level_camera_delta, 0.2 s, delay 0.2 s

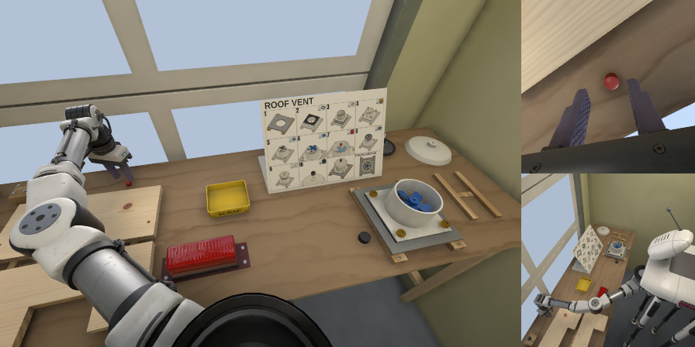R -460 553 508, 0 100 0, -98 0 18, 40. Base. Camera 605, 0 73 68, 100 0 0

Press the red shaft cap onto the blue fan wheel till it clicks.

R499510502500500500500 B500500500
